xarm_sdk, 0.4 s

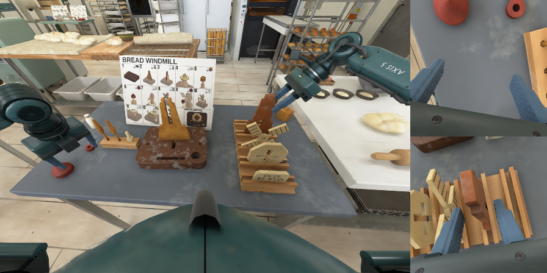R 525 -243 177, 3 57 -82, 100 -6 0, 40. L 372 402 96, 13 22 -97, 86 -51 1, 86. Base. Head 0 46. Camera 110 0 447, 69 0 -72, 0 -100 0
right.set_servo_cartesian([525.2, -243.0, 177.1, -179.8, -34.8, 86.4])
right.set_gripper_position(308)
left.set_servo_cartesian([372.0, 402.5, 96.1, 179.7, -14.9, 59.6])
left.set_gripper_position(665)
base.move(0.0, 0.0, 0.0)
head.move(0.0, 46.0)

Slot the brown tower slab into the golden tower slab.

right.set_servo_cartesian([525.1, -243.1, 177.3, -179.8, -34.8, 86.4])
right.set_gripper_position(15)
left.set_servo_cartesian([371.7, 402.4, 95.8, 179.7, -14.9, 59.6])
base.move(-0.2, 0.1, 0.0)
head.move(-0.1, 45.9)
